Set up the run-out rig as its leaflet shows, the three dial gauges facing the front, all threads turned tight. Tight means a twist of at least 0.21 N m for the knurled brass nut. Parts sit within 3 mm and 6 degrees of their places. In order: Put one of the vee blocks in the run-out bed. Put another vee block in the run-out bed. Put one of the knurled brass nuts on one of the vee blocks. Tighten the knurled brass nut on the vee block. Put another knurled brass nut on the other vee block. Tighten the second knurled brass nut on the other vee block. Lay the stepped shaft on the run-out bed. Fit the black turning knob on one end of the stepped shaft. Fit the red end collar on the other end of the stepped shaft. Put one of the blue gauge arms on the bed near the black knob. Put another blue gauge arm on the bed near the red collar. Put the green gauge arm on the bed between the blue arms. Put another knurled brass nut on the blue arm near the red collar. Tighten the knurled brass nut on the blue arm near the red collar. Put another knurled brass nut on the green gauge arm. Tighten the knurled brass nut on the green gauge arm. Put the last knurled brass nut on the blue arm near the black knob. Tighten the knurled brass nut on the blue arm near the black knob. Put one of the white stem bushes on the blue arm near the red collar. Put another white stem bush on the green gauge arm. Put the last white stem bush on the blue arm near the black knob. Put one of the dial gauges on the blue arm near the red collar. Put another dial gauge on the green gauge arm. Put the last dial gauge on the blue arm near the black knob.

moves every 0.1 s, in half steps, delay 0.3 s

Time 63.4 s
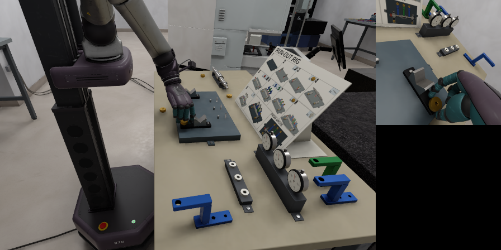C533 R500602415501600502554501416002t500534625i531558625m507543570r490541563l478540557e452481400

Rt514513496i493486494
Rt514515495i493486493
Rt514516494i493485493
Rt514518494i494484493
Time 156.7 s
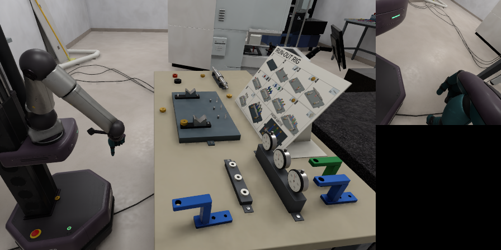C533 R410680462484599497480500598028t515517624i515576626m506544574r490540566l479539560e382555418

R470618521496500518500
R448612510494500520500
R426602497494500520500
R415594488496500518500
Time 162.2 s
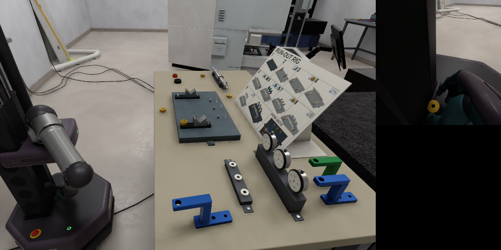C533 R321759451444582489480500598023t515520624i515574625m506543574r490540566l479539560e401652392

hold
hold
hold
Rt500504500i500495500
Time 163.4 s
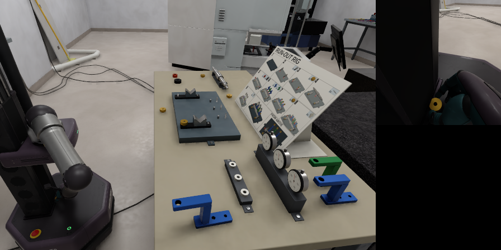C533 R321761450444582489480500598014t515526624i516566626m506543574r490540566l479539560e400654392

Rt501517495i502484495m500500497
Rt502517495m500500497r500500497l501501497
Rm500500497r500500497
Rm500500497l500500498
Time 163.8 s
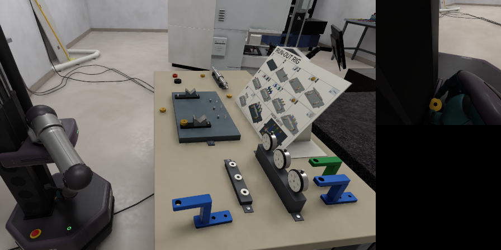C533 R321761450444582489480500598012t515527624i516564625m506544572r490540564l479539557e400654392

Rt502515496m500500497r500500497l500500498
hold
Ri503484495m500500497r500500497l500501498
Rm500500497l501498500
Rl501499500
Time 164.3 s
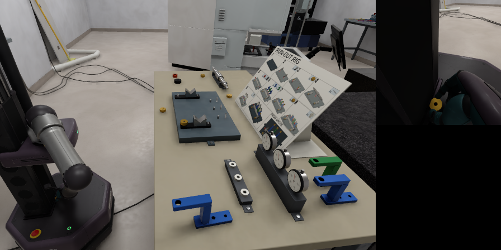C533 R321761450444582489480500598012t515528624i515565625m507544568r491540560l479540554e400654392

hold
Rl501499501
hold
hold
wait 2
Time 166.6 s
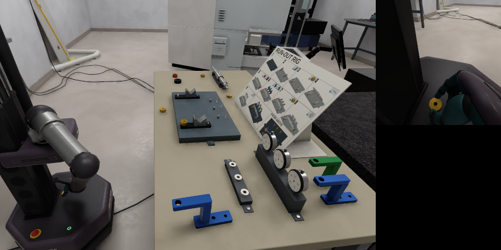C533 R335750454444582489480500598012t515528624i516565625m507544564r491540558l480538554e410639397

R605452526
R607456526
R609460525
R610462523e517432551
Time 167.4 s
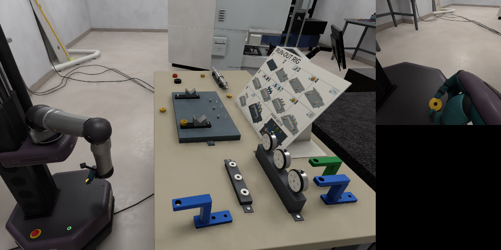C533 R369735462444582488480500598012t515528624i516565625m507544564r491540558l480538554e420614412

R593432515
R589424513
R585418509
R578410507e479428527
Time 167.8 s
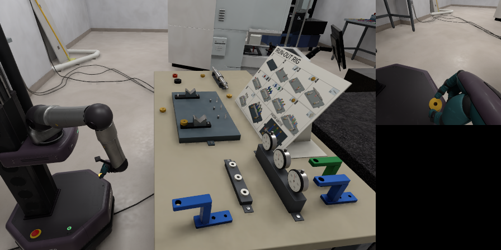C533 R387726465444582488480500598012t515528624i516565625m507544564r491540558l480538554e420603419

R569404505
R555396502
R542390497
R528386494
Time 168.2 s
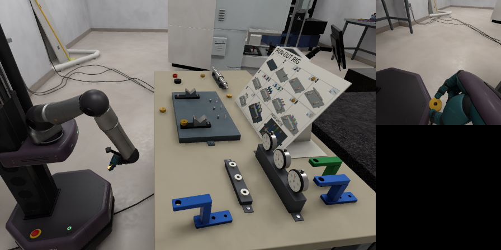C533 R401711467444582488480500598012t515528624i516565625m507544564r491540558l480538554e417591423

R517386492
R506398492
R501416493
R500446494
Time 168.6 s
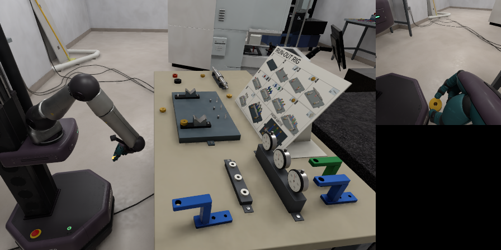C533 R408693467445582488480500598012t515528624i516565625m507544564r491540558l480538554e410577426

hold
hold
hold
hold
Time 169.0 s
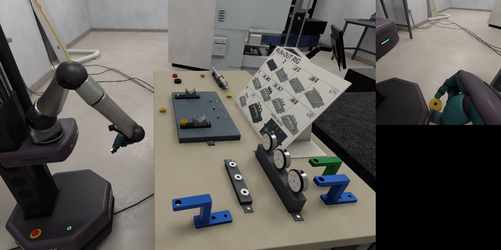C533 R409679465444582488480500598012t515528624i516565625m507544564r491540558l480538554e401566426

R455490491
R419482484
R419482484
R453488490
hold
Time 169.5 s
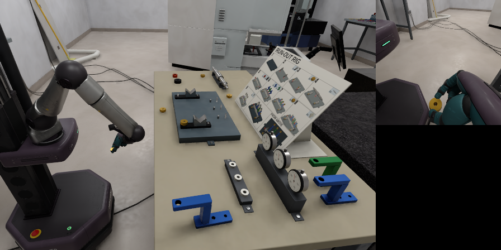C533 R406679465444582488480500598012t515528624i516565625m507544564r491540558l480538554e398563426

hold
hold
hold
hold
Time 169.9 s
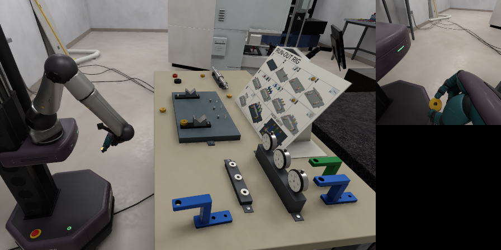C533 R398677463444582488480500598012t515528624i516565625m507544564r491540558l480538554e395561426

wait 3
R499498499
R499492499e501492507
R499484499e501484507
R500476500e503476506
R499468499e501468501
R499460499e501460501
R497450500e500452500
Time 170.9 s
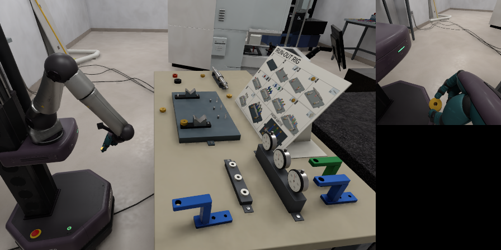C533 R398676463444582488480500598012t515528624i516565625m507544564r491540558l480538554e395559426

R499442501e499446501
R500436500e494440500
R499434499e494440503
R499436499e496442501
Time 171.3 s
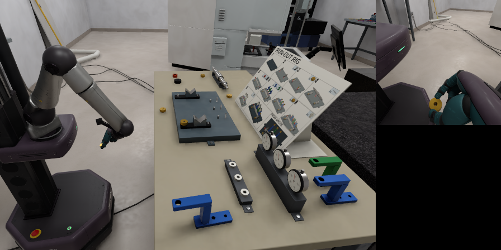C533 R398670463444582488480500598012t515528624i516565625m507544564r491540558l480538554e395553427

R497440500e499444501
R499444501e500446500
R500444500e500448500
R499448499e503450500
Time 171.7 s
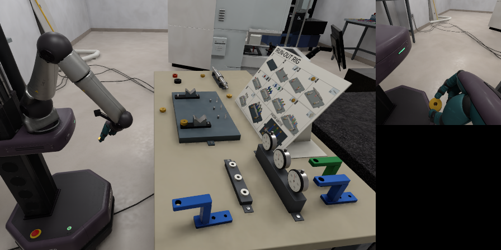C533 R398659463444582488480500598012t515528624i516565625m507544564r491540558l480538554e394543427

R499446499e501448499
R499444499e500446500
R499446501e500448500
R499448499e501450501
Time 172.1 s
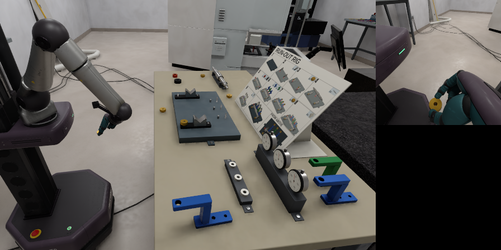C533 R398648463444582488480500598012t515528624i516565625m507544564r491540558l480538554e393531427

R497450500e503450500
R499446499e500448500
R499448501e503450500
R500446500e500448500
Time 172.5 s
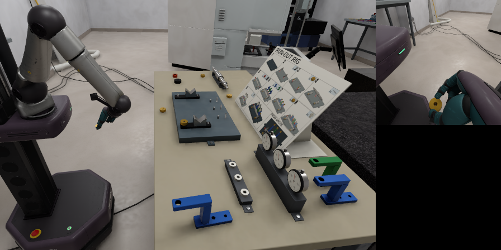C533 R398639463444582488480500598012t515528624i516565625m507544564r491540558l480538554e393522427

R499446499e503448500
R499444499e500446500
R499444499e500446500
R497446500e503448500
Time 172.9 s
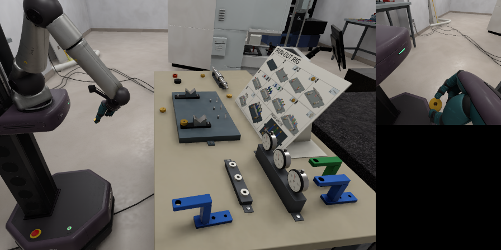C533 R398632463444582488480500598012t515528624i516565625m507544564r491540558l480538554e394516427

R497446500e503446500
R497444500e503446500
R499442499e500446500
R500442500e500446500
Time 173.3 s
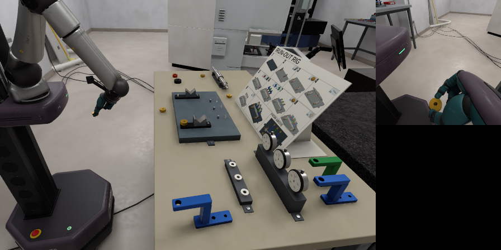C533 R398622463444582488480500598012t515528624i516565625m507544564r491540558l480538554e393506427

R500444500e500446500
R499446501e501448501
R497446500e501448501
R497446500e500448500
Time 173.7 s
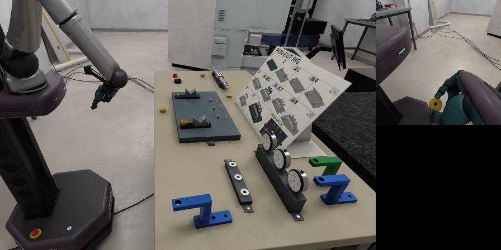C533 R398613463444582488480500598012t515528624i516565625m507544564r491540558l480538554e393497427

R499448499e501448499
R499446499e501448499
R499446499e503448500
R499444499e500446500
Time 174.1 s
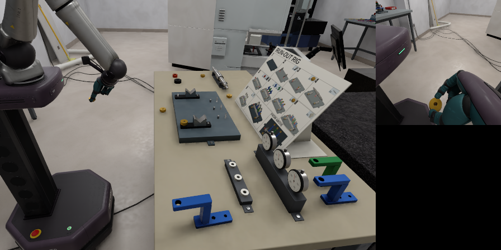C533 R398604463444582488480500598012t515528624i516565625m507544564r491540558l480538554e393488427

R497444500e500446500
R497448500e503448500
R497454500e507452499
R499462499e510460499
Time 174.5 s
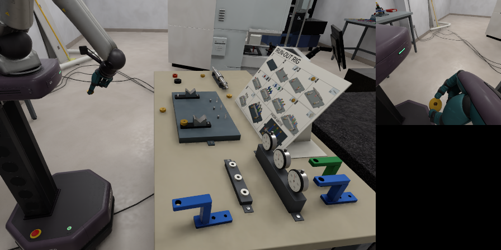C533 R398594463444582488480500598012t515528624i516565625m507544564r491540558l480538554e394476427

R499470499e507470499
R499480499e504480499
hold
hold
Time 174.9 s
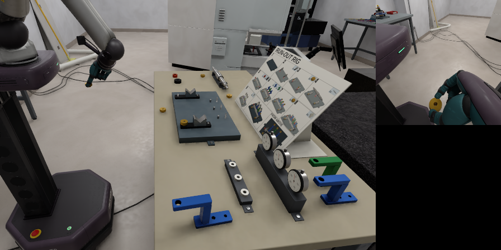C533 R398587463444582488480500598012t515528624i516565625m507544564r491540558l480538554e394470426

hold
hold
B503500500
B512499500
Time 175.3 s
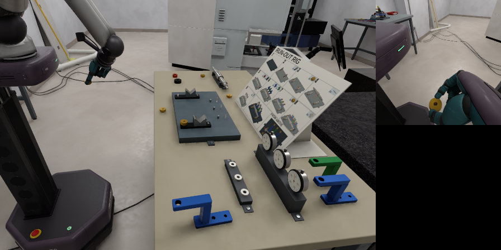C533 R398585463444582488480500598012t515528624i516565625m507544564r491540558l480538554e395468426

B524498500
B537498500
B547497500
B556497500
B562496500
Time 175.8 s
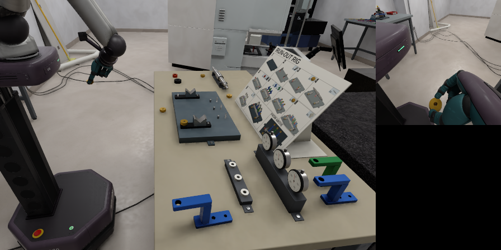C533 R403584463444582488480500598012t515528624i516565625m507544564r491540558l480538554e403468427

R500498500 B566496500
B566496500
B564496500
R497498500 B559496500
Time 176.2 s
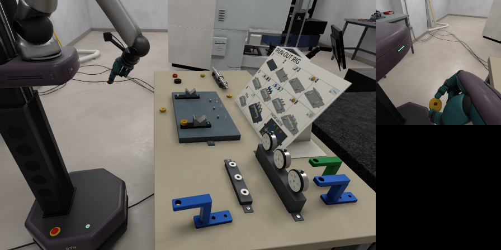C533 R423584467444582488480500598012t515528624i516565625m507544564r491540558l480538554e421468430

B552496500
B543497500
R496498499500500500500 B531498500
B519498498
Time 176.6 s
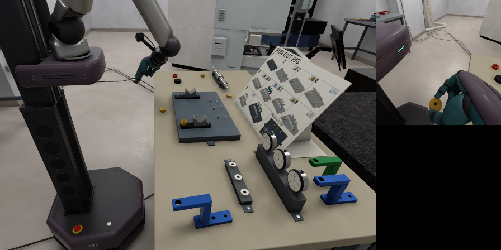C533 R450584470444582488480500598012t515528624i516565625m507544564r491540558l480538554e447468434

hold
hold
hold
hold
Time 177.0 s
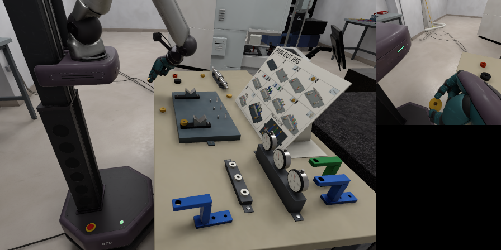C533 R463584473444582488479500598012t515528624i516565625m507544564r491540558l480538554e460468437

hold
hold
hold
hold
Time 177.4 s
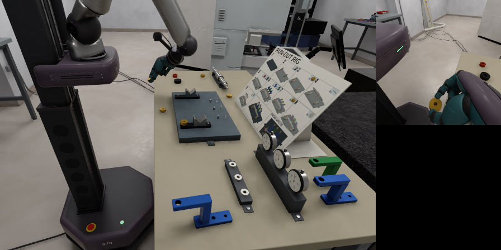C533 R463584472444582488480500598012t515528624i516565625m507544564r491540558l480538554e461468437

R520510523500506500500 B500500500
R537520545499514499500
R556530568499522499500
R565534579499526499500
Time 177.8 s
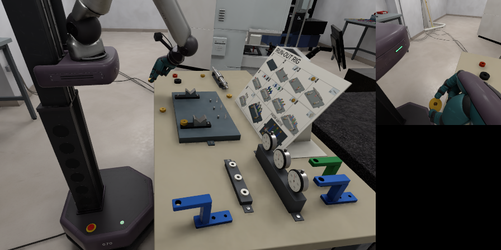C533 R463584472444582488480500598012t515528624i516565625m507544564r491540558l480538554e462468437

R570538585499528499500
R573538588500528497500
R573538588499528496500
R572538589499528496500
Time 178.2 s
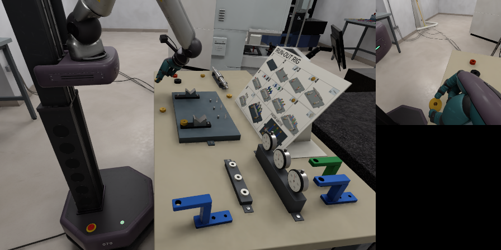C533 R470588482443582493489501599012t515528624i516565625m507544564r491540558l480538554e467473438

R572538589497528497500
R573538591499530499500
R575538589499530499500
R570540585500528497500
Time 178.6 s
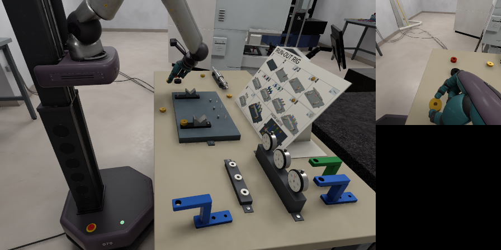C533 R484595499444583502507502600012t515528624i516565625m507544564r491540558l480538554e476482444

R556546568500522497500
R538548547500516497500
R520536526
R511520511
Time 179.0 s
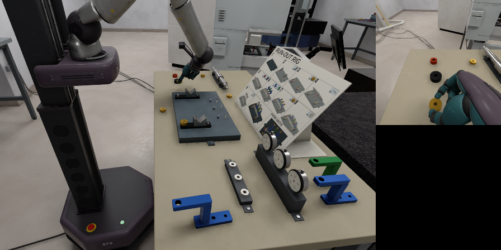C533 R495600512445583510522503598012t515528624i516565625m507544564r491540558l480538554e481488448

R504508504
hold
hold
hold
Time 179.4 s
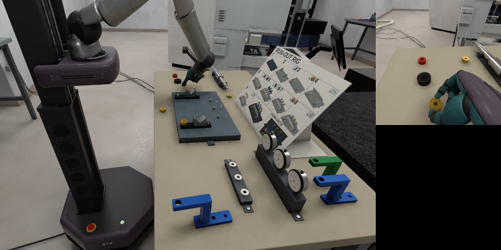C533 R499606518447584514529503596012t515528624i516565625m507544564r491540558l480538554e485494450

hold
R503502503
R506504503
hold
R504506501
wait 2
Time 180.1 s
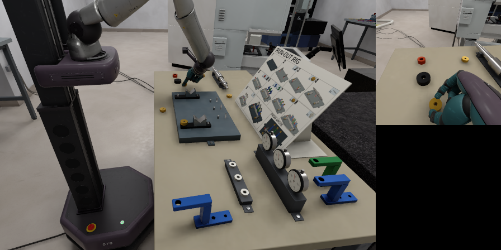C533 R500607518447584514529502596012t515528624i516565625m507544564r491540558l480538554e485494450

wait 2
R501506501
R500512500
R500516500e501502499
R501516499
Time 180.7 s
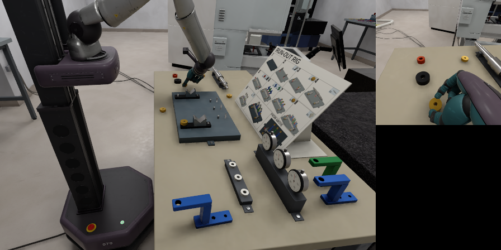C533 R500607518447584514529502596012t515528624i516565625m507544564r491540558l480538554e485494450

R501514501
R501512501
R501512501
R503510503
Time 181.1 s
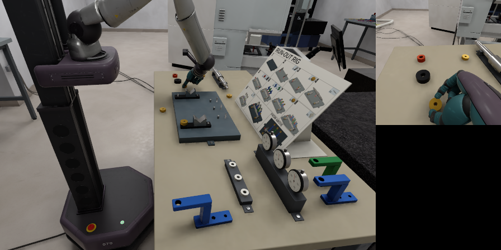C533 R500609517447584514529503596012t515528624i516565625m507544564r491540558l480538554e486496450

R503508503
R501502501 B500500500
R503502500
hold
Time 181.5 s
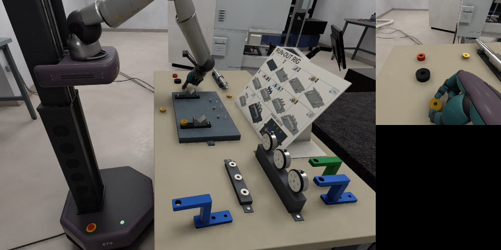C533 R500610517447584514529502596012t515528624i516565625m507544564r491540558l480538554e487497450

hold
hold
hold
Rt501514497i501486496l499500500
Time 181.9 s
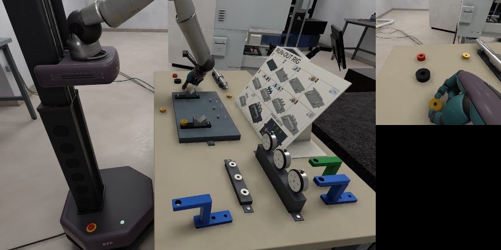C533 R500610518447584514528502596012t515528624i516564625m507544564r491540558l480538554e487496451

Rt501506499i501494499l499500500
Rt500499500i500501500l501500500
Rt500498500i500503500l501500500
R501504501t500496500i500504500
Rt500494500i500507500m500500503r500500502l500500501
Ri499506500m500500506r500500504l500500502
Rm500500506r500499504l500501504
Rm500500506r499501504
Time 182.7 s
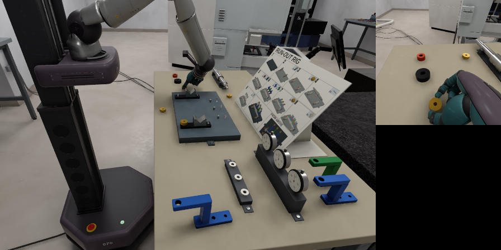C533 R500610517447584514528502596016t515525624i516567625m507544564r491540558l479538554e487496450

R501488501r499501504l500501503
R501470501499502501500m500500503
R501456501497508500500r500500502
R501456501494516497500
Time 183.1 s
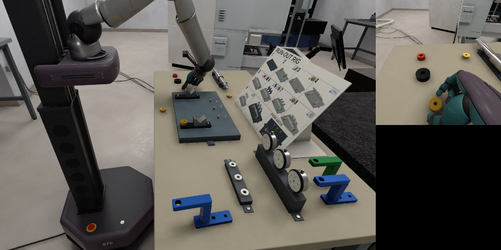C533 R500610517447584514528502596023t515520624i515573625m507544571r491539562l479538558e487496450

R500466503492526494500r500500501
R500478503489536491500
R499488501487540490500
R499494499487542490500
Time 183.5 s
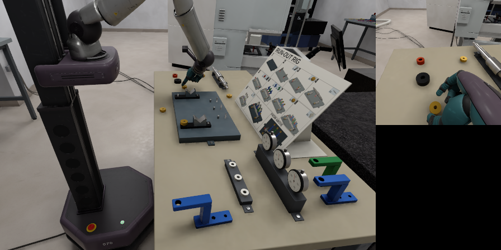C533 R500604517448584514532504595024t515520624i515573625m507543574r490540565l479539559e483491450

R499496501487542490500
R500496500487544490500
R499496501487542490500
R497496500486542491500
